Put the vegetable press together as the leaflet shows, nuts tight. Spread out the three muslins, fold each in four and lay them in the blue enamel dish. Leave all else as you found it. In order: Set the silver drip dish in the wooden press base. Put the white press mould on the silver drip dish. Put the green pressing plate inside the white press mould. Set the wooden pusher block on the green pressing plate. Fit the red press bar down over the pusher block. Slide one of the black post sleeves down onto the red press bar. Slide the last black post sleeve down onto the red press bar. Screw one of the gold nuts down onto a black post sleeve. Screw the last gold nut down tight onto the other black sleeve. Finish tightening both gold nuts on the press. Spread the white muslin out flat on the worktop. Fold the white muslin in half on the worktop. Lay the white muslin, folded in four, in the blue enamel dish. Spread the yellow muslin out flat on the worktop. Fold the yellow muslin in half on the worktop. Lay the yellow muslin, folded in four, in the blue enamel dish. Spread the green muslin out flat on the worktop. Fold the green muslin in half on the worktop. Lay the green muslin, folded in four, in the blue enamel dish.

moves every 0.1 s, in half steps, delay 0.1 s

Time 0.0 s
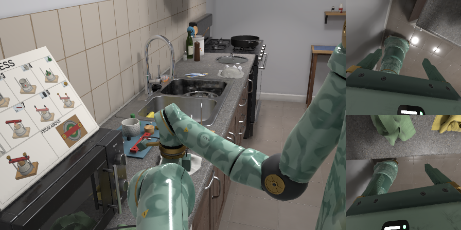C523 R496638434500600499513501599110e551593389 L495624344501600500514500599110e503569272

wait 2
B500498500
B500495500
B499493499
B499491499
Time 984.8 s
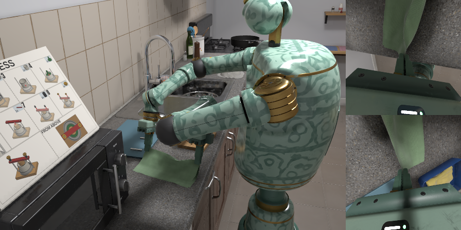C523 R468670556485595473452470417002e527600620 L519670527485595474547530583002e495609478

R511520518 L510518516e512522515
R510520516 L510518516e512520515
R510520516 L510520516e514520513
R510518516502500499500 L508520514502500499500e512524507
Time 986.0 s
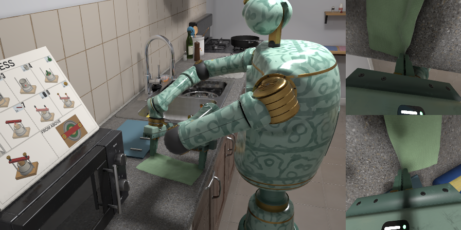C523 R472679563486596476452473417002e530603624 L522679534486596476548527583002e500619481

R503500505499500498507 L503500505500498500507
R504500507500500500500 L506498507
R506498507500500500504 L506498507500500500505
R506498507 L504500507
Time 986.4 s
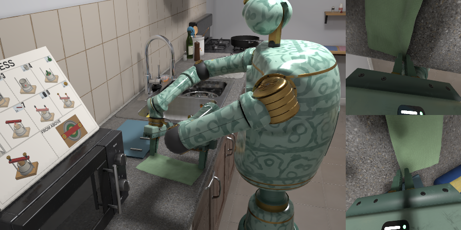C523 R472679564487596476452473417008e530603624 L523679535486596476547527584008e501618482

R504498507500500500505 L504500507500502500504
R504500507 L506498509
R506500507500500500504 L506498507500500500505
R506498509 L504500507
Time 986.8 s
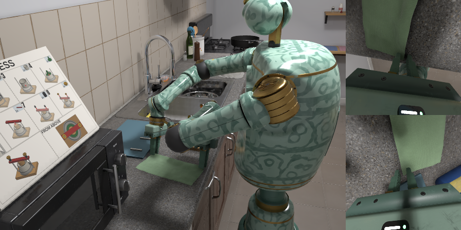C523 R473679565487596476452473417022e531603626 L524679537486596476548528583022e501618485

R506498507500500500504 L504500507500500500504
R504498507 L506500507
R504500507 L506498507
hold
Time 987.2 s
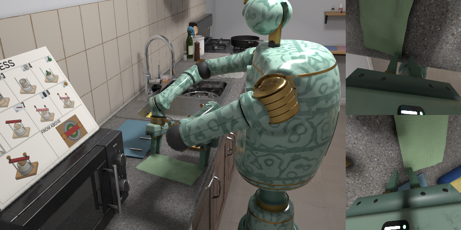C523 R474679567487596476452473417026e532603627 L525679538486596476548528584026e502618486

hold
L500500500
hold
R502496499 L500498500
R502486501506500498500 L502488501502502499500
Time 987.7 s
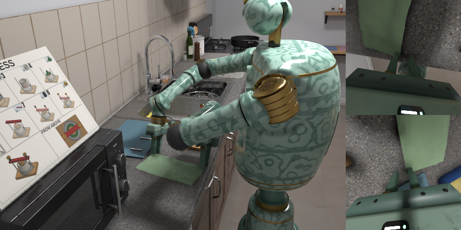C523 R474679567487596476452473417026e532603628 L525679539486596476548528584026e502618487

R505472505509502496500e489470497 L503476503505504497503
R506456507513508493500 L503466505509510494500
R507444513516512492500 L502460506510518491504e491494480
R507442521516516490500 L495466503508526492500e494502477
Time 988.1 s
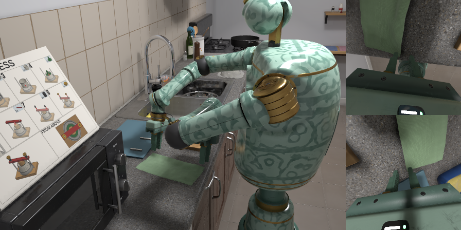C523 R475673568489598482449479417026e531598627 L525675539488597480551523583029e501616485

R505444528513520488500 L488478501506532492503
R503444534512524489500 L484484500507536494500
R505446536512524491500 L479486497505536495503
R508444537510524491500 L475488498505536495500
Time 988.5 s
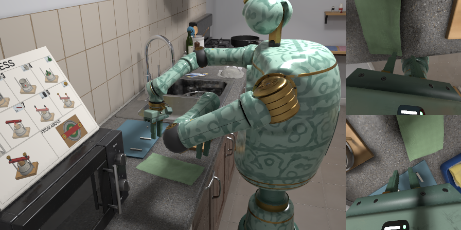C523 R476661574495600493437491423026e529588627 L523669540490599489570515570036e500617480

R509444535510524491500 L473490501505536495503e505522472
R511446532507524494500 L474494503505536495500
R510446530501526498500 L476496504504536493500
R511446532499528498500 L477498506503536495500
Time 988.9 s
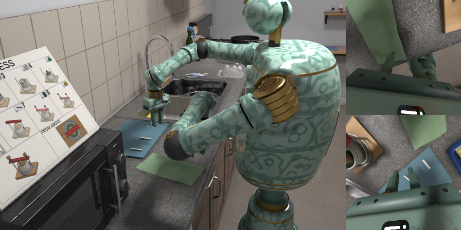C523 R478650582499600500424500435026e531578630 L517667540492600495586509550042e500621474

R512448530499526498500 L479500507501536496505
R510458524500520500500 L479500507499536496500
R506470517500514500500 L479500507499536498500e511516501
R503484510502508499500 L478502510501536498500
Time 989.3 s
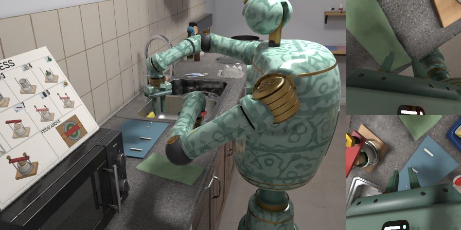C523 R480639588499600500412499452026e536571635 L512667542496600498598505522047e502624473

L478502510501536496505
R500498500500500500500 L478502510501538496500
L478502510499538498500
R502500499 L476504510499536498500
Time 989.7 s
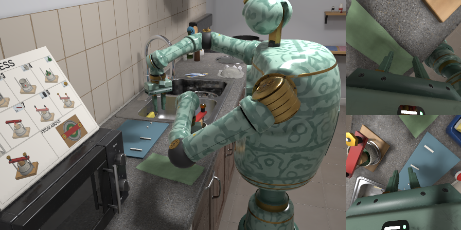C523 R480637589500600501411500454026e536570635 L508668544498600499600502498052e504626473

L475504509499536498504e511514510
L473506509501536498500
L472512511499536498500
L472518511500536500500
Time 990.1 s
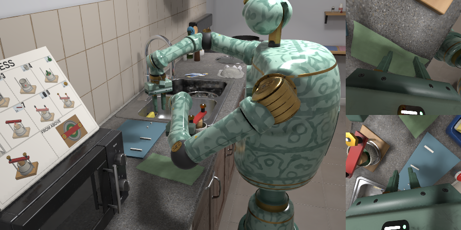C523 R480637589500600500411500454026e536571635 L502669546500600500596500471056e506629475

L478524510500534500500
L487528505501522502500
L496526501501510502503
L499516498
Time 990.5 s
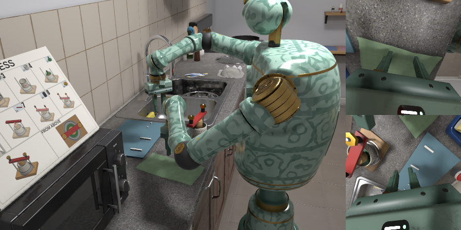C523 R480637589500600500411500454026e536570635 L497674548501600500587499450056e508631478

hold
L502500499
hold
hold
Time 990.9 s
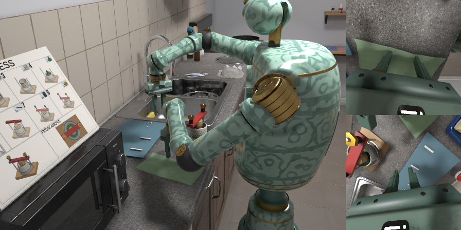C523 R480637589500600500411500454026e536570635 L497676548500600500586500449059e509633478

hold
L500502500
L499504498
L499508498
L501510496
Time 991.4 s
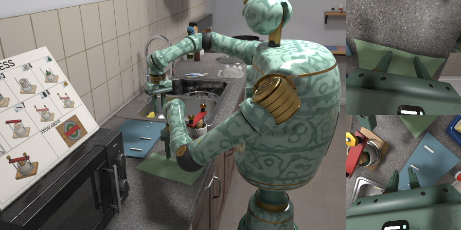C523 R480637589500600500411500454026e536570635 L497677548500600500586500449059e510633478

L501508496
L499506498500498500500
hold
hold
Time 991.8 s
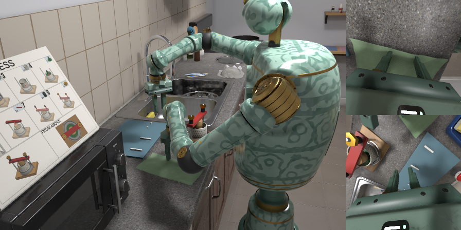C523 R480637589500600500411500454026e536570635 L497678547500600500586500449059e510634477

hold
L501500498
L501504498
L500506500
L500506500500500500497
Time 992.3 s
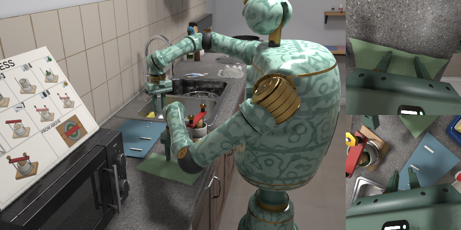C523 R480637589500600500411500454026e536570635 L497679547500600500586500450059e510634477

L502506499
L502508499
L500508500
L500506500
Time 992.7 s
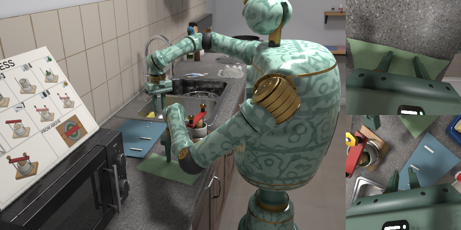C523 R480637589500600500411500454026e536570635 L497681547500600500586500450056e511635477

L502508499
L500508500500500500503
hold
hold
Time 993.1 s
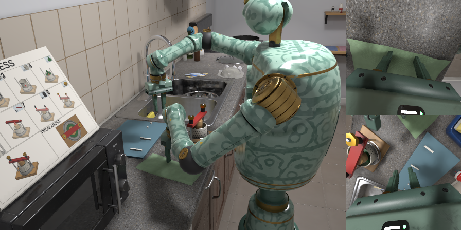C523 R480637589500600500411500454026e536570635 L497681547501600500586499450058e511635477

L501506498
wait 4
L502506499500500500492
hold
hold
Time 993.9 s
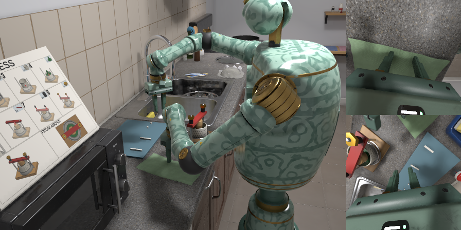C523 R480637589500600500411500454026e536570635 L497681547501600500586499450051e511635477

L501506498500500500503
L501506498500500500497
hold
hold
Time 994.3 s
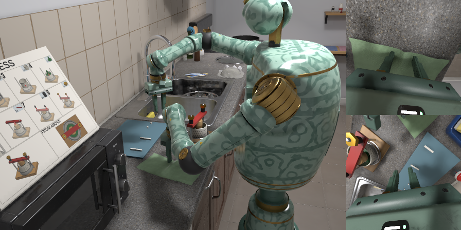C523 R480637589500600500411500454026e536570635 L497681547501600500586499450048e511635477

hold
L500506500500500500495
hold
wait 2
L501506498500500500495
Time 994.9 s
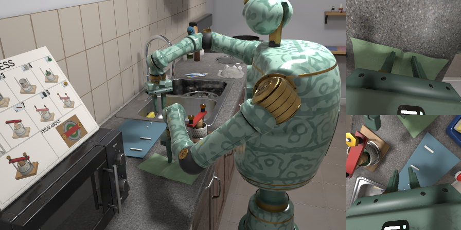C523 R480637589500600500411500454026e536570635 L497681547501600500586499450043e511635477

hold
hold
hold
L499506498498500501496
hold
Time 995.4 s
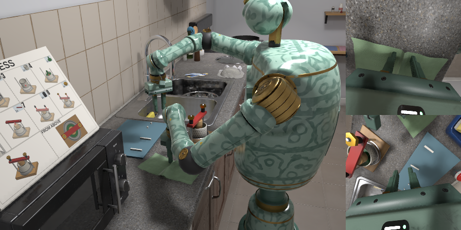C523 R480637589500600500411500454026e536570635 L497681547501600500586499450035e511635477

hold
hold
L501508498500500500495
hold
L502506499
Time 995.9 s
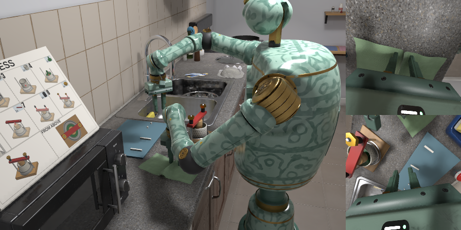C523 R480637589500600500411500454026e536570635 L497681547500600500586499450030e511635477

hold
L502506499500500500495
hold
hold
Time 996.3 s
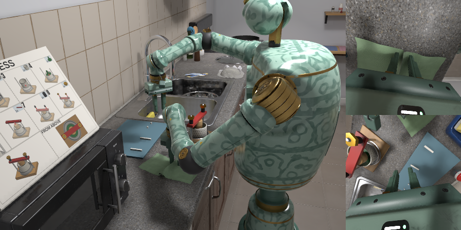C523 R480637589500600500411500454026e536570635 L497681547500600500586500450025e511635477

hold
L501506498500500500496
hold
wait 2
L499508498500500500494
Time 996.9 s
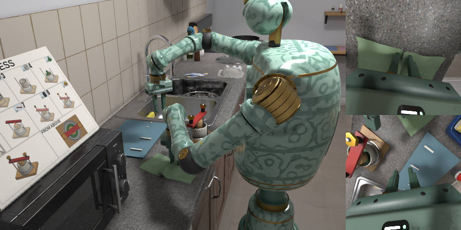C523 R480637589500600500411500454026e536570635 L497681547500600500586500450022e511635477

hold
L499506498
hold
L500506500500500500495
hold
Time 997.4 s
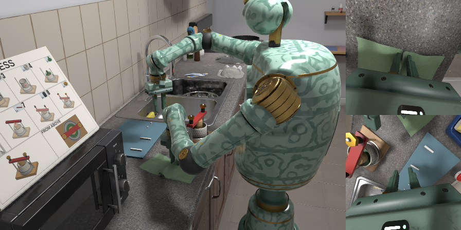C523 R480637589500600500411500454026e536570635 L497681547501600500586499450017e511635477

hold
hold
L501506498498500501495
hold
hold
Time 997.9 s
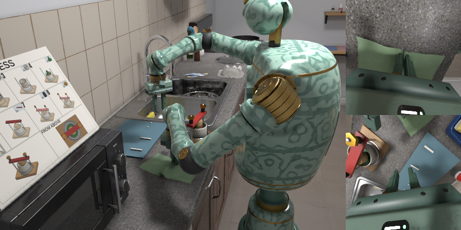C523 R480637589500600500411500454026e536570635 L497681547500600499586499450007e511635477

hold
L501506498500500500497
hold
hold
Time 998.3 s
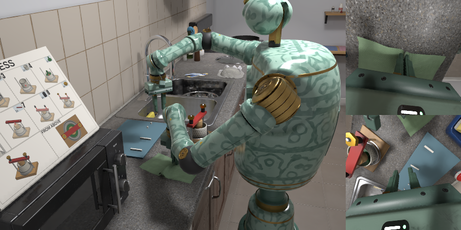C523 R480637589500600500411500454026e536570635 L497681547500600500586500450004e511635477

L501508498
hold
L501506498499500498490
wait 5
L502508499
hold
hold
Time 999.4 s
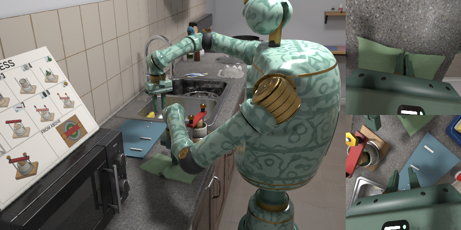C523 R480637589500600500411500454026e536570635 L497681547501600500586499450003e511635477

L501502498
L501496498500502500510
L501496498500502500507
L502496499500500500505
L500496500
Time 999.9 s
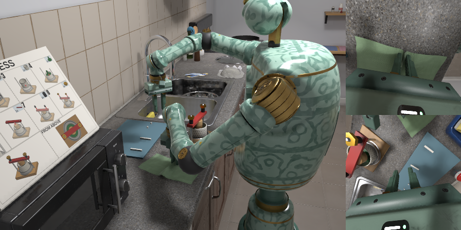C523 R480637589500600500411500454026e536570635 L497680547501600500586499449010e511635477

L500494500500500500518
hold
L500496500500500500512
L499496496
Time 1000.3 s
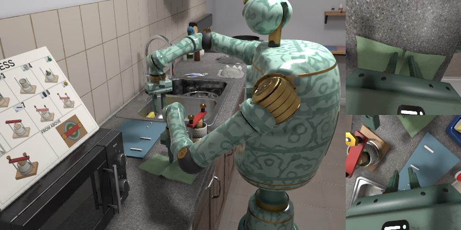C523 R480637589500600500411500454026e536570635 L497680547501600500586499449030e510634477

L497494490500500500506
L492496486500498500500
L489498482
L488498478500498500500
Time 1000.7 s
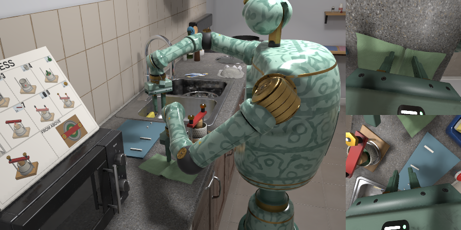C523 R480637589500600500411500454026e536570635 L496679545501600500586499449048e510634475

L490498476
L490500476
L488500478
L489502482
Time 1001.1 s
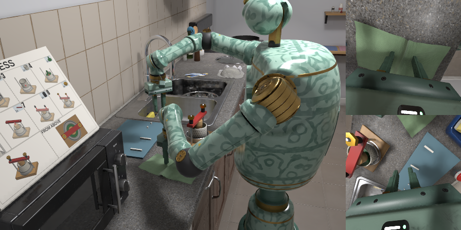C523 R480637589500600500411500454026e536570635 L494679540501600500587499450048e509634471

L492504486
L498504492
hold
hold
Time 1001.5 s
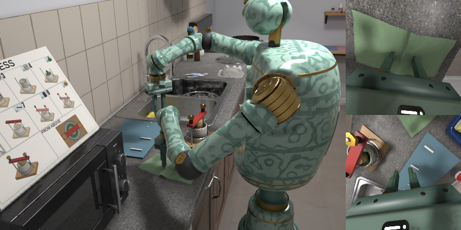C523 R480637589500600500411500454026e536570635 L492680537501600500587499450048e509634468

hold
L500502500
L500504500500500500495
hold
hold
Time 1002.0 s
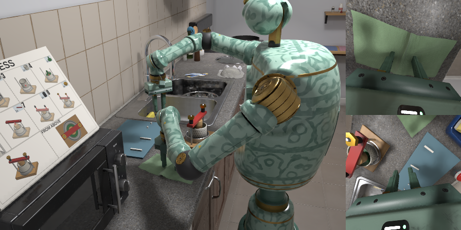C523 R480637589500600500411500454026e536570635 L492680538501600500587499450043e509634469

L502500499501500502495
hold
hold
hold
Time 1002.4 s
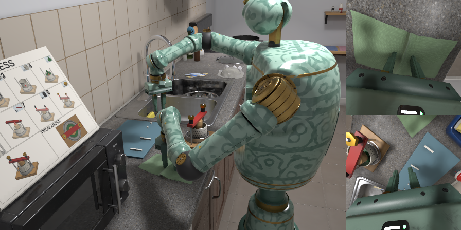C523 R480637589500600500411500454026e536570635 L492680538500600500587500450038e509634468

L500500500500500500490
L499500498500500500490
L502498499500500500504
L502498499
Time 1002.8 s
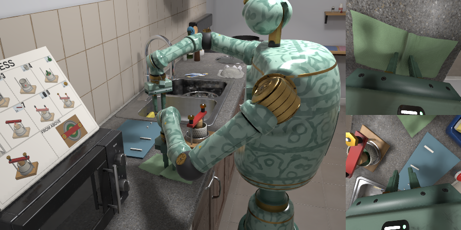C523 R480637589500600500411500454026e536570635 L492680538500600500587500450028e509634468

hold
L500500500500500500492
hold
hold
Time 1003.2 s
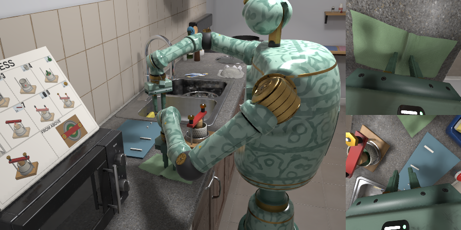C523 R480637589500600500411500454026e536570635 L492680537500600500587500450024e509634468

L502498499500500500503
L502498499500500500497
hold
L500500500
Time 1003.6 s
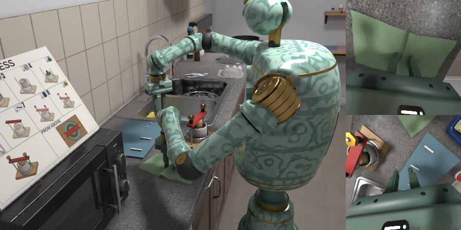C523 R480637589500600500411500454026e536570635 L492680538500600500587500450025e509634468

hold
hold
L500500500500500500493
hold
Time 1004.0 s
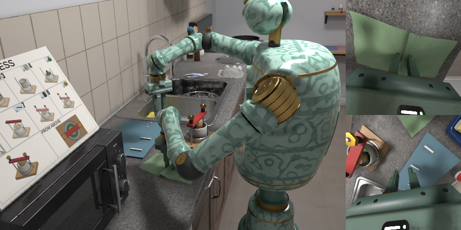C523 R480637589500600500411500454026e536570635 L492680538500600500587500450014e509634468

hold
L502498499
L502498499500500500496
hold
L499500498500500500497
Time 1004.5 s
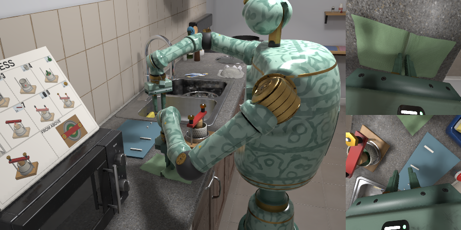C523 R480637589500600500411500454026e536570635 L492680538500600500587500450009e509634468

hold
L500500500500500500504
L502500499500500500495
hold
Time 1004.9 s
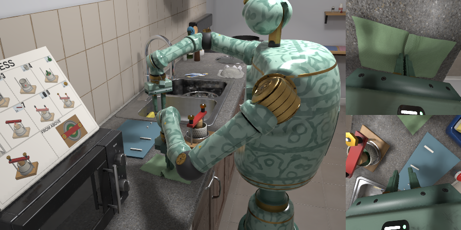C523 R480637589500600500411500454026e536570635 L492680538500600500587500450003e509634468

hold
L500498500
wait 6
L502492499
L502484499
L500474500
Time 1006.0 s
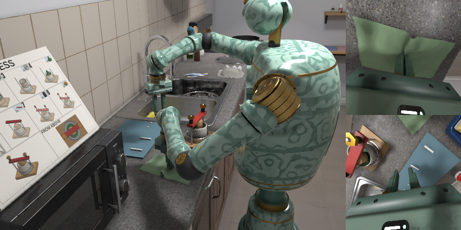C523 R480637589500600500411500454026e536570635 L492680537500600500587499450003e509634468

L500466500
L500462500e488482501
L500462500500498500500e488482501
L500462500
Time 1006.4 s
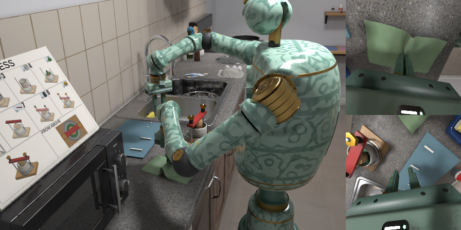C523 R480637589500600500411500454026e536570635 L492673538500600500587500450003e506631468

L498464501
L496462501
L496462501
L496462501
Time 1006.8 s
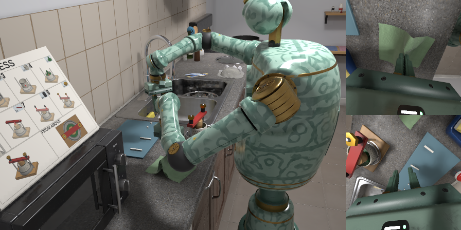C523 R480637589500600500411500454026e536570635 L491665538500600500587500451003e502626468

L497462503
L495464503
L493464504
L491464504e487476507
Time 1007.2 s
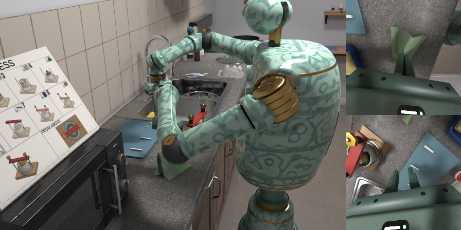C523 R480637589500600500411500454026e536570635 L490658538500600500587500451003e499619469

L491464504e489478507
L488464503501500504500
L484464502503500505500
L482468501503498505500
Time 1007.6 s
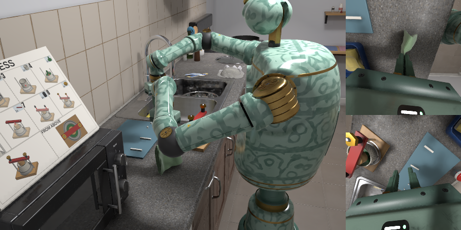C523 R480637589500600500411500454026e536570635 L487649539499600500587501451003e495613470

L479468499503498505500
L477470500504498507500
L477472500
L481478499502500506500
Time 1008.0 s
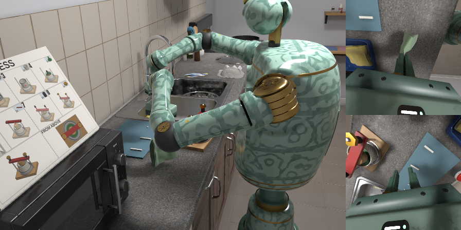C523 R480637589500600500411500454026e536570635 L483643539495600503588506452003e494609469

L485484498
hold
L498496501
hold
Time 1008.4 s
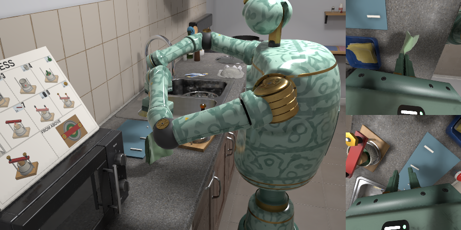C523 R480637589500600500411500454026e536570635 L480640539492600503587508452003e493607469

hold
hold
hold
hold
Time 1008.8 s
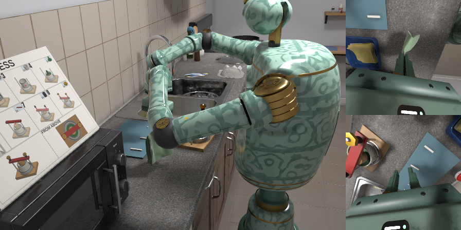C523 R480637589500600500411500454026e536570635 L480640539492600503587508452003e493607469

hold
hold
hold
hold
